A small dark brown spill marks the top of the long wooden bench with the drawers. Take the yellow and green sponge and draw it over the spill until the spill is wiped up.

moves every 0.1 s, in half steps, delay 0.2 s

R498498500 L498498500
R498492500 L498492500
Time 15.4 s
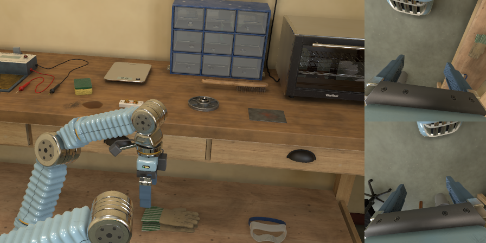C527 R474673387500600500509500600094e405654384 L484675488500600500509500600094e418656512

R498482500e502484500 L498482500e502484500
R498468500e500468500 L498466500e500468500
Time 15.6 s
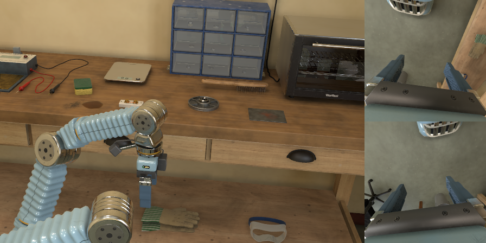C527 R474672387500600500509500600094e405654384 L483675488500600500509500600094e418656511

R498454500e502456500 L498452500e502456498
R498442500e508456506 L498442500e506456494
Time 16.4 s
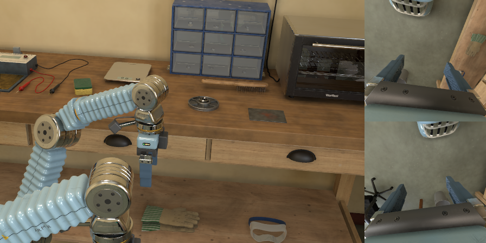C527 R474654387500600500509500600094e406637385 L484657488500600500509500600094e419639511

R498456500e500456500 L498454500e500456500
R498456500e498456500 L498456500e498456502
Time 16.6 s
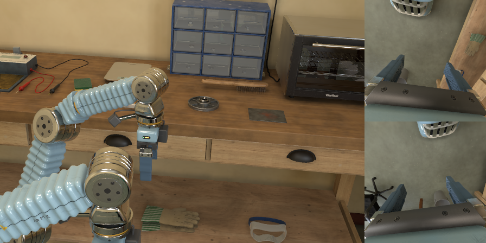C527 R474650387500600500509500600094e406633385 L484652488500600500509500600094e419634511

R498464500e494454496 L498466500e494456506
R498480500e494470496 L498480500e494470506
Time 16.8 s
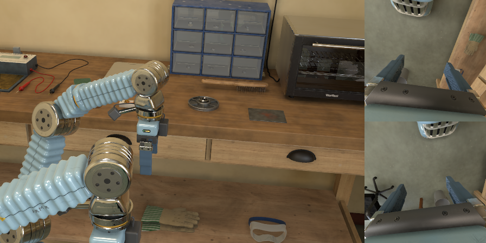C527 R474645387500600500509500600094e406628385 L484648488500600500509500600094e419630511

hold
hold
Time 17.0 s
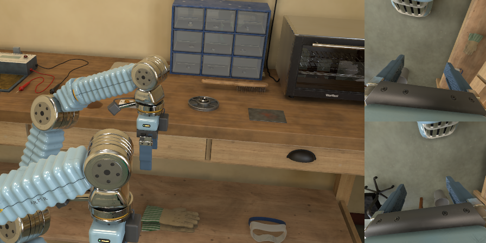C527 R474643387500600500509500600094e405624384 L483646488500600500509500600094e418626512

hold
hold
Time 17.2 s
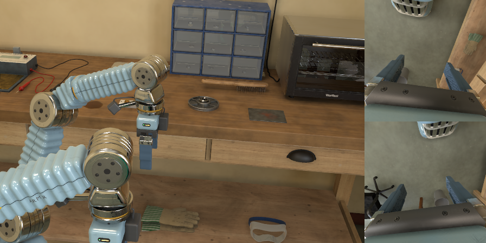C527 R474643387500600500509500600094e405624384 L484646488500600500509500600094e418626512

hold
L497494522502492498500
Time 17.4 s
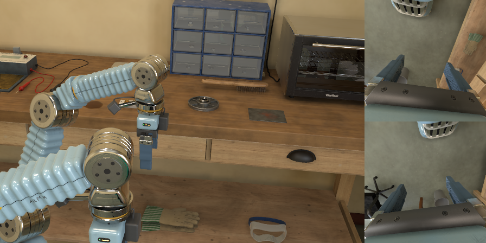C527 R474643387500600500509500600094e405624384 L484646488500600500509500600094e418626512

L495492548502484496500
L489490575504474494500
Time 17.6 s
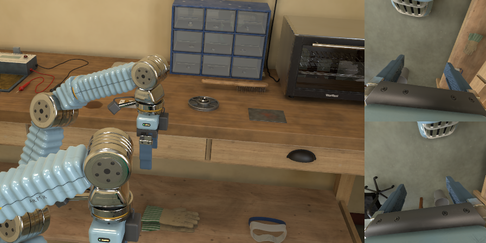C527 R475643386500600500509500600094e405624384 L484646489500600500507500600094e417626512

L486488593504468492500
L484488603506464492500
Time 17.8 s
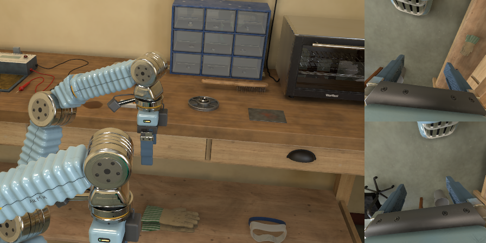C527 R474643387500600500509500600094e405624384 L483645496502600502499498600094e415626515

L482488603506462492500
L479488605506462492500
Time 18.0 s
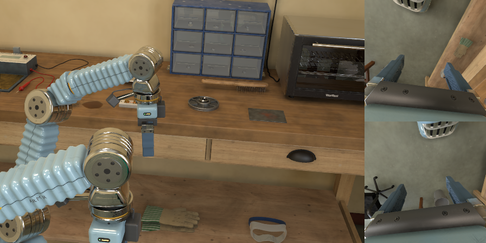C527 R474643387500600500509500600094e405624384 L481644507504600504486497599094e411626518

L476488603506462492500
L472488602506462492500
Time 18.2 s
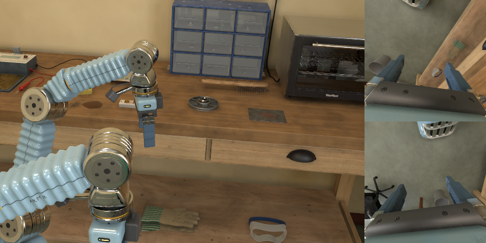C527 R474643387500600500509500600094e405624384 L480644515506600506476496597094e409626519

L468488602506462492500
L464490602506462492500
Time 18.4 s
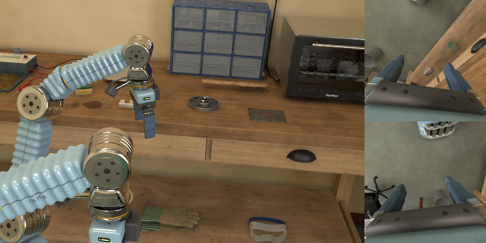C527 R474643387500600500509500600094e405624384 L477643528508599509460495591094e404626523

L460490600506462494500
L458490598506462494500
